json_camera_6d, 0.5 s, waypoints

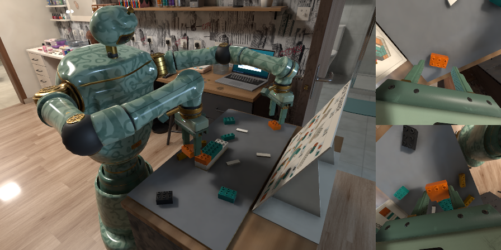R 12 72 723, 3 86 51, -58 -40 71, 47. L 377 -35 967, 5 86 52, -20 -50 84, 66. Base. Camera 544, -5 -86 -51
{"right": {"position": [0.012, 0.072, 0.723], "rotation": [-0.816, 0.319, -0.481, -0.576, -0.401, 0.712], "gripper": 0.047}, "left": {"position": [0.377, -0.035, 0.967], "rotation": [-0.978, 0.145, -0.149, -0.202, -0.497, 0.844], "gripper": 0.066}, "base": [0.000, 0.000, 0.000]}

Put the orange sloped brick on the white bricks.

{"right": {"position": [0.086, 0.008, 0.785], "rotation": [-0.680, 0.397, -0.616, -0.732, -0.327, 0.598], "gripper": 0.037}, "left": {"position": [0.378, -0.036, 0.966], "rotation": [-0.978, 0.144, -0.149, -0.202, -0.497, 0.844], "gripper": 0.066}, "base": [0.000, 0.000, 0.000]}
